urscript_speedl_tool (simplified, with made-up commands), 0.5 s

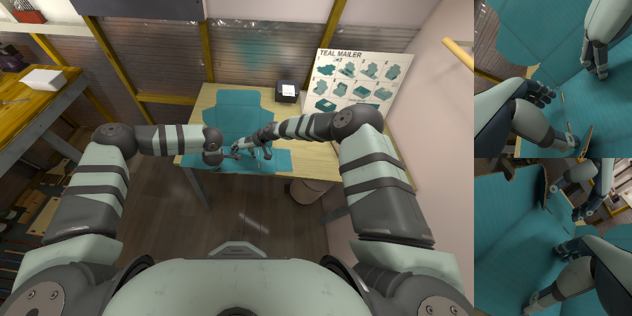R 31 650 427, -3 100 2, -98 -3 20, 81, tips 12 -10 104, 17 87 105, 3 89 105, -11 88 102. L -90 617 398, -1 100 6, 26 6 -96, 64, tips 12 -1 104, 18 -77 105, 3 -78 105, -10 -78 102. Base. Head 0 58. Camera 1522, 0 85 53, 100 0 0

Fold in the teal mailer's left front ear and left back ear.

right: speedl(in_tool([0.000, 0.001, 0.000, 0.00, 0.00, 0.00]), a=5)
right: rq_move(32)
right: set_thumb([0.000, 0.000, 0.000])
right: set_index([0.000, 0.000, 0.000])
right: set_middle([-0.001, -0.004, 0.000])
right: set_ring([0.000, 0.000, 0.000])
left: speedl(in_tool([-0.108, -0.102, 0.007, -0.08, 0.01, 0.41]), a=5)
left: rq_move(52)
left: set_thumb([0.001, -0.001, 0.000])
left: set_index([0.000, 0.000, 0.000])
left: set_middle([0.000, 0.000, 0.000])
left: set_ring([0.000, 0.000, 0.000])
set_base([0.000, 0.000, 0.000])
set_head([0.00, 0.00])
